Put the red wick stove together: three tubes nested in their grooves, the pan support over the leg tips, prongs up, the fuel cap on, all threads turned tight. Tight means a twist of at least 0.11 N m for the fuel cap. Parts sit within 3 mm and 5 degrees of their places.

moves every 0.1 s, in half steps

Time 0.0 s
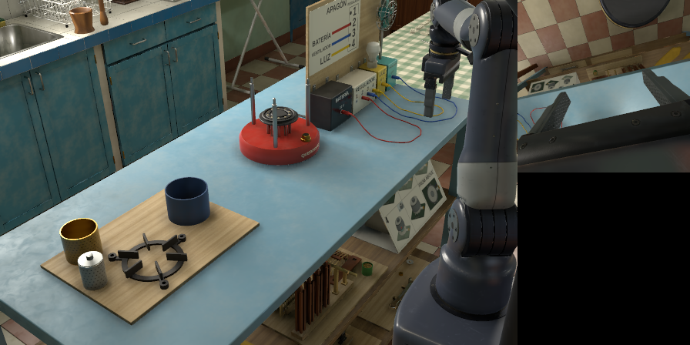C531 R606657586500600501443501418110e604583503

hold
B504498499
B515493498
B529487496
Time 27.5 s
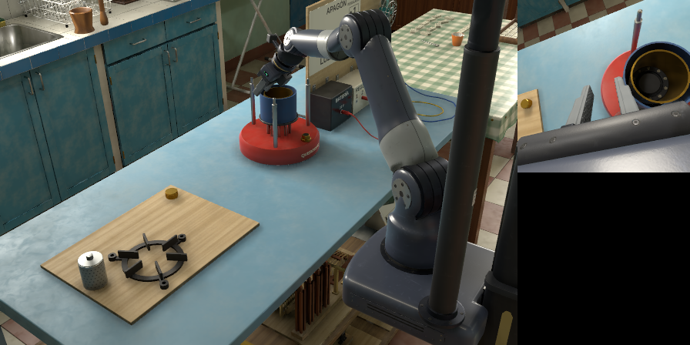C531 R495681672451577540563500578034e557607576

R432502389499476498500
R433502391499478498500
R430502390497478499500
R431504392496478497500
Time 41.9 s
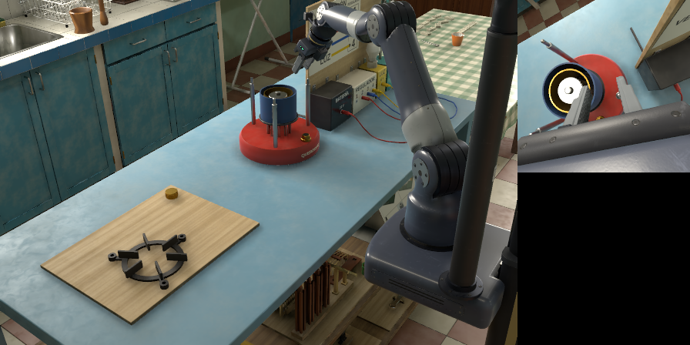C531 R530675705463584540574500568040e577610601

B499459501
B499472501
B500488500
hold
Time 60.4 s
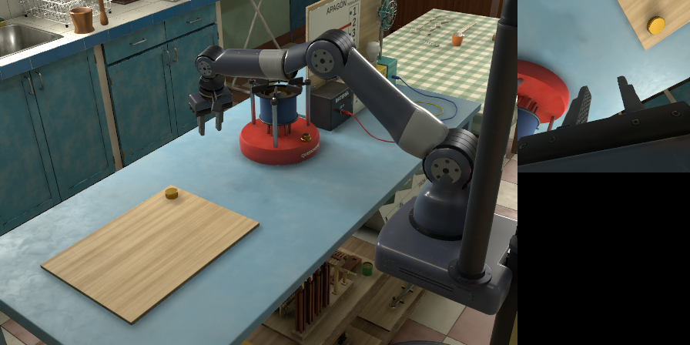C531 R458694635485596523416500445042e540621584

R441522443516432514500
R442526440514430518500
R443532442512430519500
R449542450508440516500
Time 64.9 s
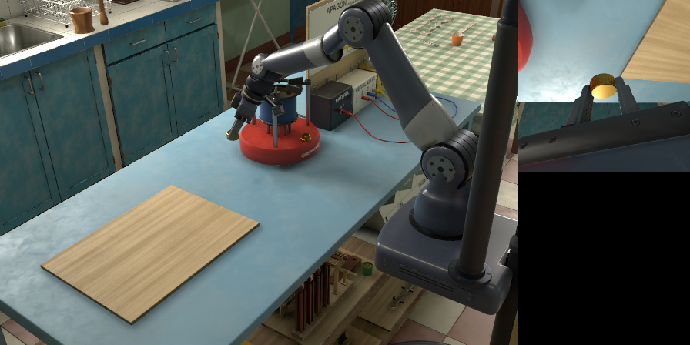C531 R478699639453588505490500401035e561604588

R612506543500486500500
R612506543499486498500
R615506544499486498500
R614504542500486500500
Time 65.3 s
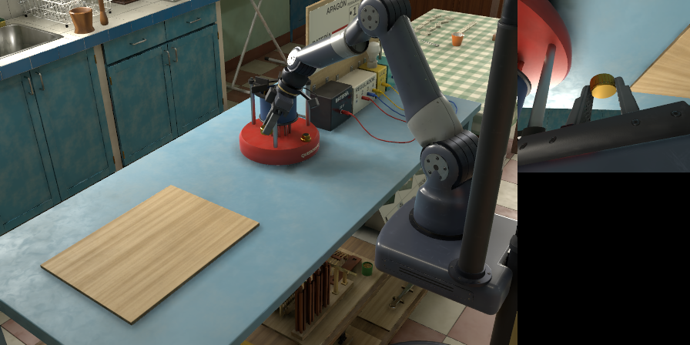C531 R503700648453588500500500400035e572601593

R612504543500486500500
R609510545500486500500
R603516551500484500500
R579528561500478500500
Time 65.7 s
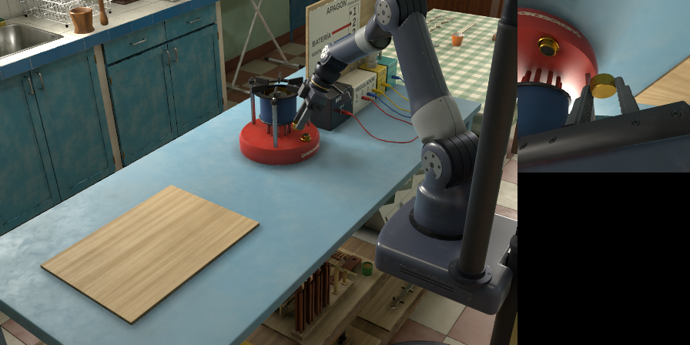C531 R526703659453588494511500401035e582602600

R550540566502472499500
R521550563502464499500
R501548558500460500500
R489538544500466500500
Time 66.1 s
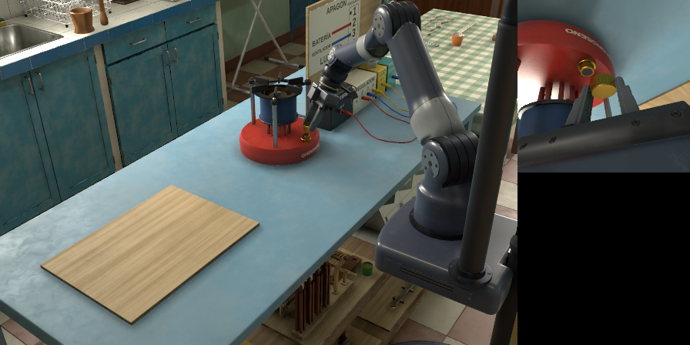C531 R532712673456588482537500407035e582616616

R490526528500476500500
R493514513500486500500
hold
hold
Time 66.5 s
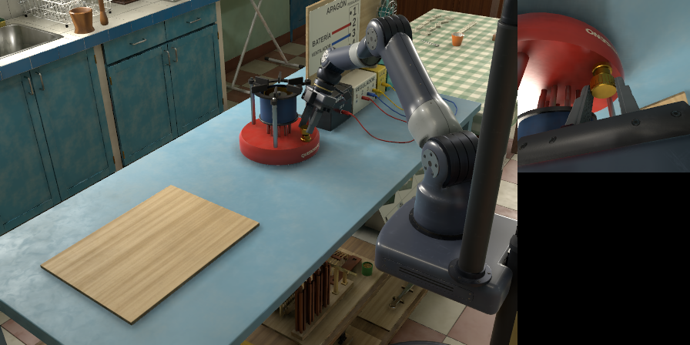C531 R530716677459588477548499412035e580624621

hold
hold
R501498497
R498498496
hold
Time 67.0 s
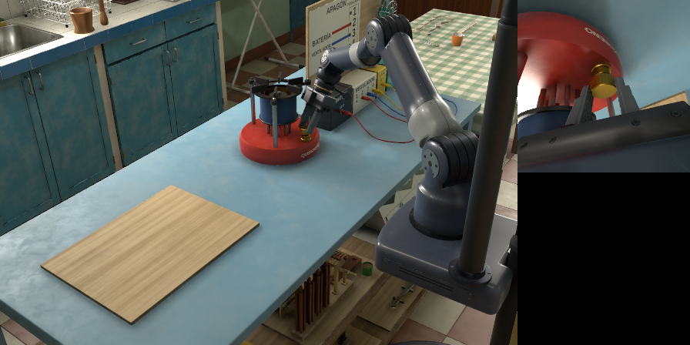C531 R530716677459588477547499412035e580624621

hold
hold
R500506496
R499514494
R500516496
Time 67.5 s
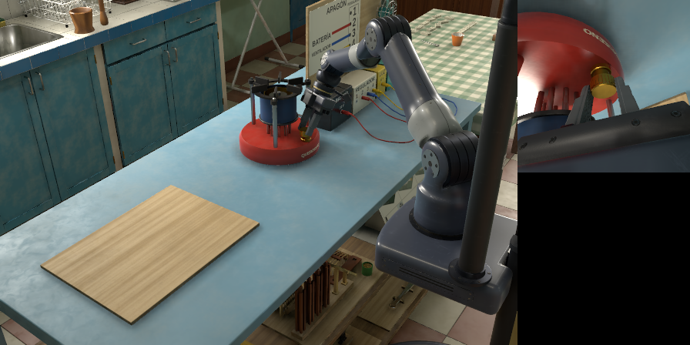C531 R530718676459588477547499412035e579624621

R501512497
R501508497
hold
hold
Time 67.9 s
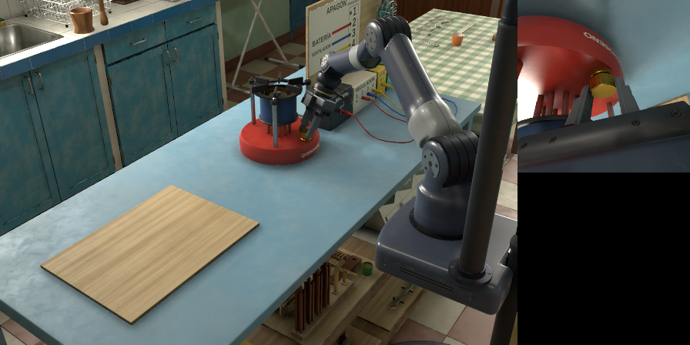C531 R530719676459588477547500412035e579625621

R497502499500524500500
R497502499502552499500
R497502499502572499500
R498502501500584500500
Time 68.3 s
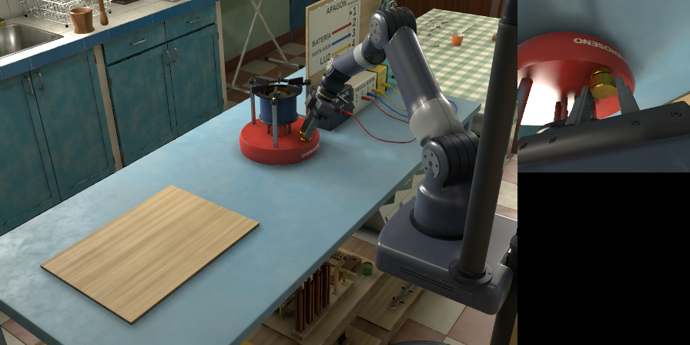C531 R530720677453588497508501400035e581618617

R498502501500590500500
R498502501499590498500
R498502501497586499500
R500502500498578501500
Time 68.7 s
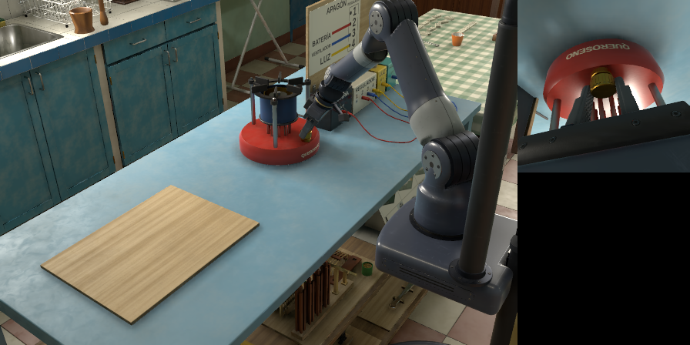C531 R530720677461588526446501416035e579610608

R500502500498570501500
R500502500498560501500
R500502500498556501500
R500502500498554501500
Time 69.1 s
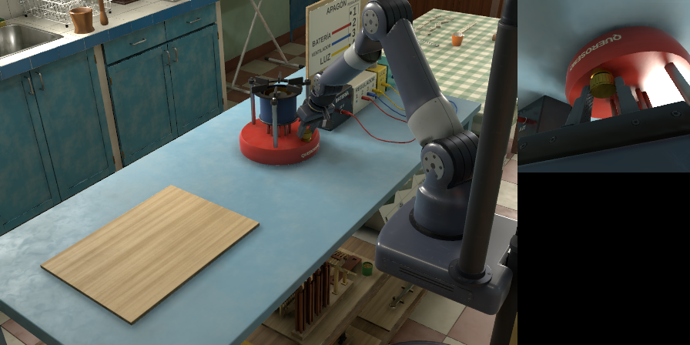C531 R530720678476588540415500448035e575607604

R500502500500554500500
R500502500501556502500
R502502499501556502500
R502502499501556502500
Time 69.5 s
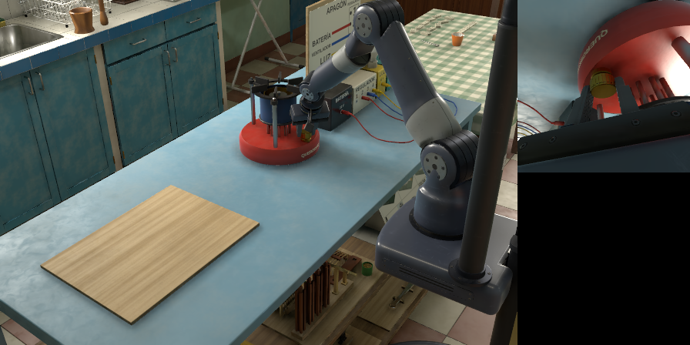C531 R531720678494588547401500486035e569608601

R502502499499556503500
R502500499498540501500
R500500500500516500500
hold
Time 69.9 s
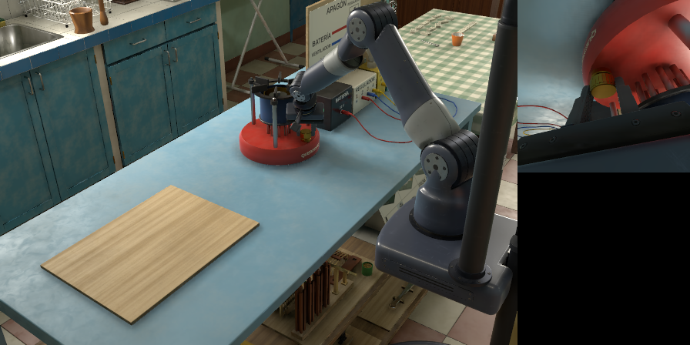C531 R531720678505588547400500510035e565611601

hold
R500500500501500502510
R499502498501494502509
R499502498500472500500
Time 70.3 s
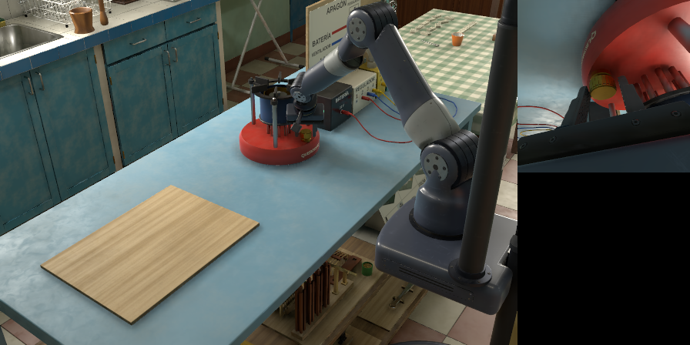C531 R531720678502588547400500505044e566610601

R500498500498448501500
R500496500498440501500
R500498500501444502500
R499498498501446502500
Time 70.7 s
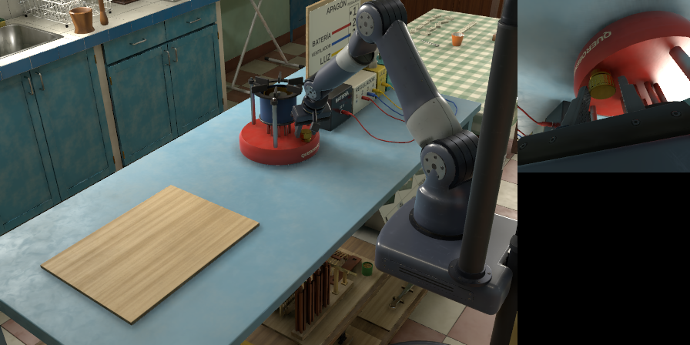C531 R530720678483588544407500464044e571608602

R501498497500446500500
R501498497500446500500
R499500498500446500500
R498498496500446500500
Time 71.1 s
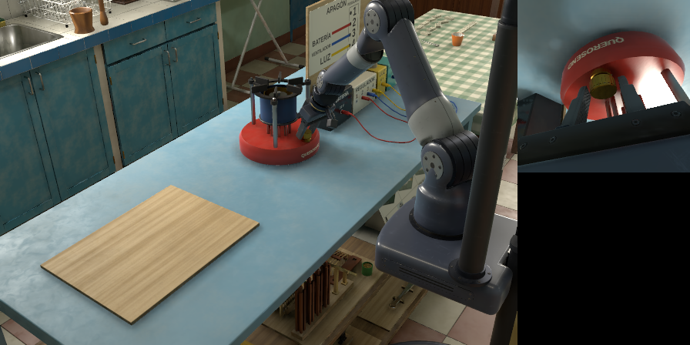C531 R530720677468588534428500431044e576608605

R498498496500442500500
R498498496500428500500
R500498496499414503500
R501498497499404503500
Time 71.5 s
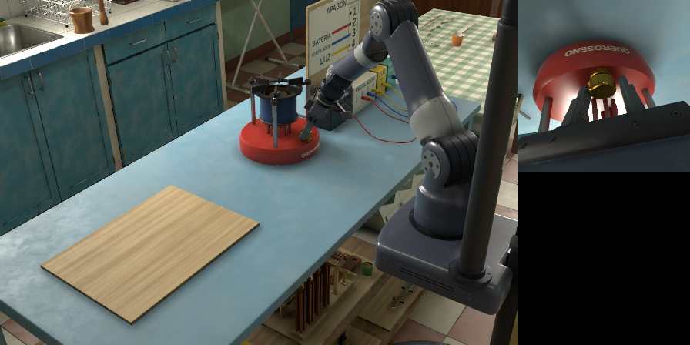C531 R530720677454588511476499403044e580611610

R501498497501398502500
R502500495500406500500
R502498495500422500500
R503498496500452500500
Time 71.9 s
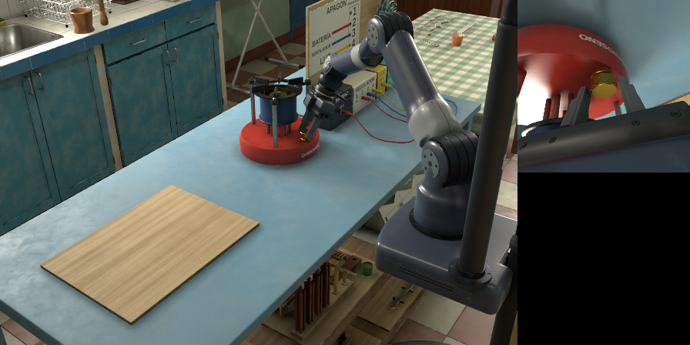C531 R530720676457588482538500408044e580622619

hold
hold
R501500497500500500460
R502498499500504500460
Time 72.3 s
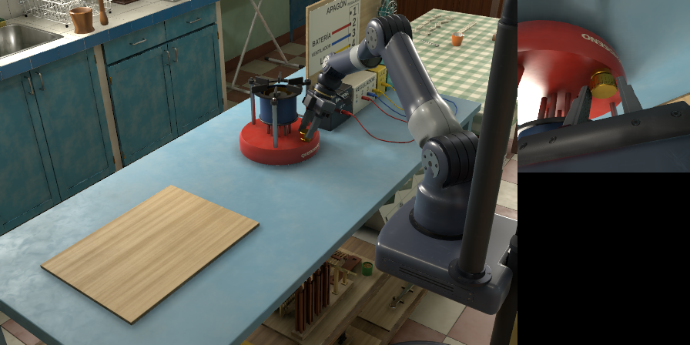C531 R530720676458588480541500409036e580624620

R500498500500526500460
R501498502501550502500
R499498503500570500500
R501498502500586500500
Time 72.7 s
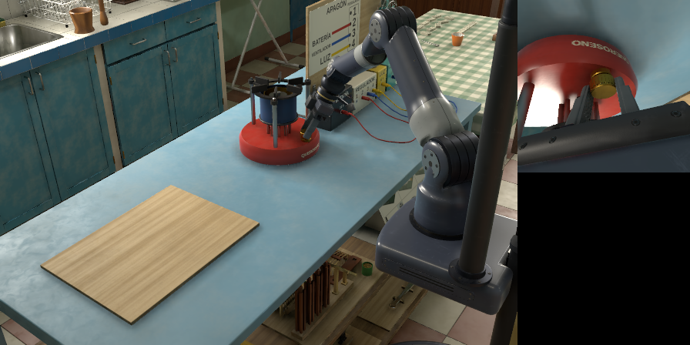C531 R530720677453588499501500400035e581618616

R502498504502592499500
R502498504499588498500
R502498504499578498500
R503498501500568500500
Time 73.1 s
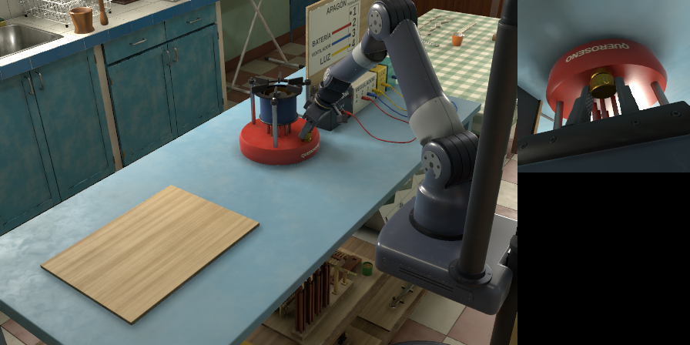C531 R530720677462588527443500418035e579610608

R503498501500564500500
R503500501500560500500
R503500501500554500500
R504500500500552500500
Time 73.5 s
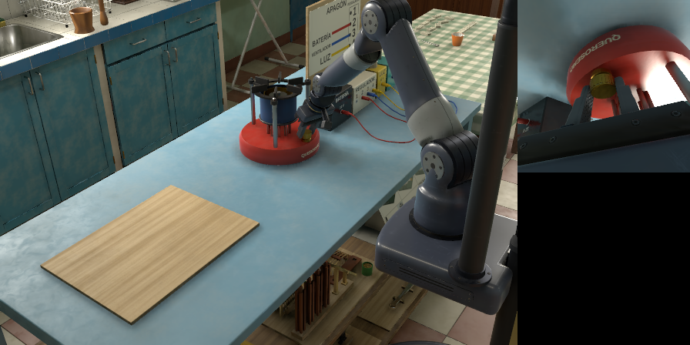C531 R530720678477588541413500450035e574608604

R504500500500554500500
R504500500500558500500
R504498500500560500500
R504498500500560500500
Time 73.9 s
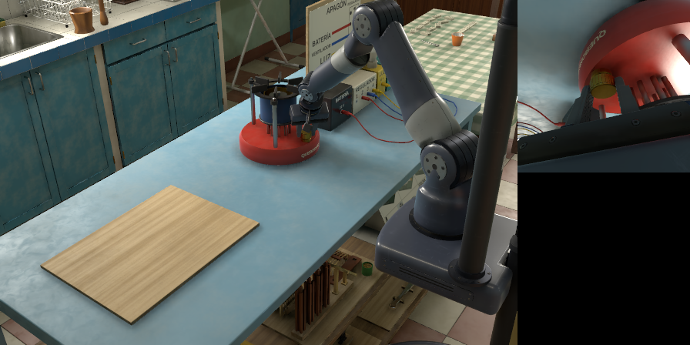C531 R531720678496588547400500491035e569609601

R504498500500560500500
R504498500500544500500
R504498500500520500500
hold
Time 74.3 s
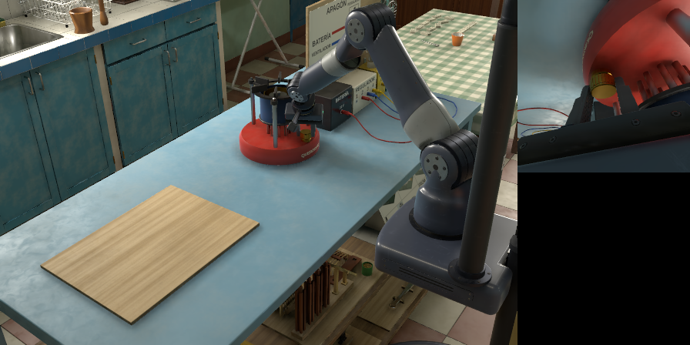C531 R531720678508588546401500517035e565611601

hold
R502498499500500500510
R502498499500494500509
R502498499500470500500
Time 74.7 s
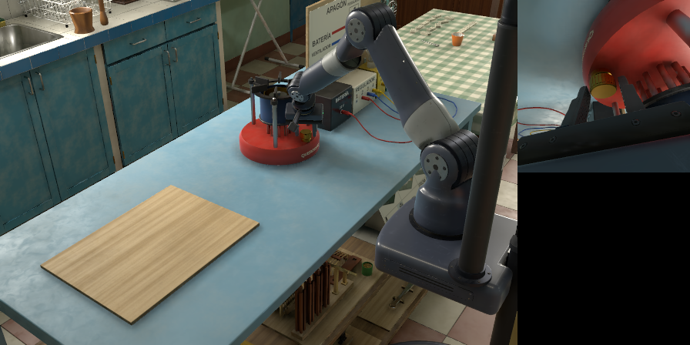C531 R531720678506588547401500512044e565611601

R502500499500446500500
R500498500500440500500
R499500498498444501500
R499500498498446501500
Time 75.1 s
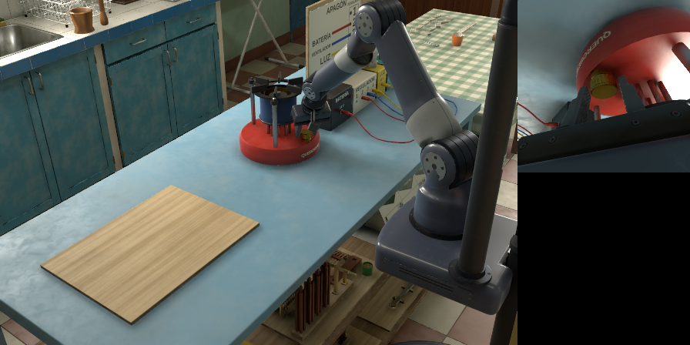C531 R531720678486589544405500470044e570608602

R502498499501446502500
R501498497501446502500
R499498498500446500500
R497498499500446500500
